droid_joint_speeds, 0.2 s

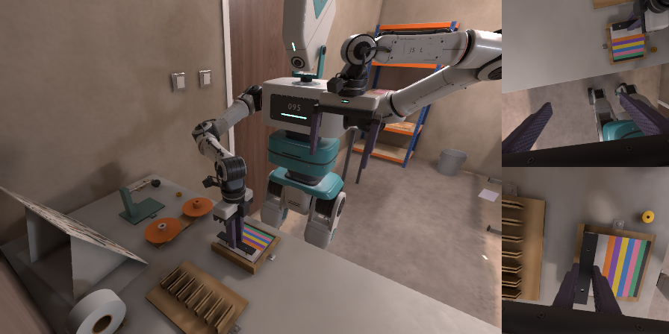R joints 73 5 -78 71 70 -94 -29, 501 8 72, 0 0 -100, -100 -4 0, 25. L joints -22 130 56 123 135 -89 60, 304 216 350, 0 0 -100, 0 -100 0, 128. Torso joints 382. Base. Camera 904 367 623, -71 -52 -47, -59 80 0

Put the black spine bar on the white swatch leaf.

[-0.01, 0.00, -0.01, 0.00, -0.01, 0.01, 0.00, 1.00, 0.00, 0.00, 0.00, 0.00, 0.00, 0.00, 0.00, 0.00, 0.000, 0.000, 0.000, 0.00]
